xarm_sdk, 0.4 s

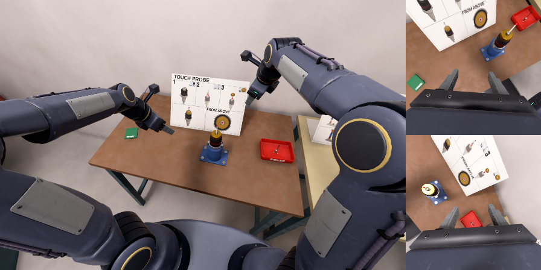R 593 -83 359, 44 10 -89, 83 -42 37, 69. L 450 240 269, 41 -29 -87, -58 -82 0, 70. Base. Head 10 50. Camera 48 15 743, 63 11 -77, 18 -98 0
right.set_servo_cartesian([593.3, -82.7, 358.7, 157.7, -15.8, 69.2])
right.set_gripper_position(536)
left.set_servo_cartesian([450.5, 240.2, 269.2, -179.9, -30.0, -35.3])
left.set_gripper_position(542)
base.move(0.0, 0.0, 0.0)
head.move(10.4, 50.4)

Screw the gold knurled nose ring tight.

finish()
